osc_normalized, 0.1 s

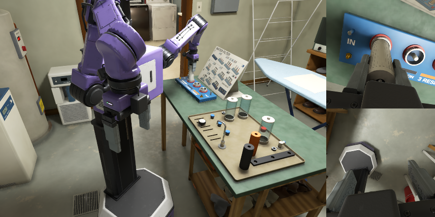R 419 -383 416, 0 0 -100, 0 -100 0, 94. L -16 749 140, -1 0 -100, 90 -44 -1, 40. Base. Camera 723 -674 736, -50 70 -51, 82 58 -1

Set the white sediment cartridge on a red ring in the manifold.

[0.000, 0.000, 0.000, 0.000, 0.000, 0.000, -1.00, 0.000, 0.000, -0.016, 0.000, 0.000, 0.000, 0.36, 0.000, 0.000, 0.000]
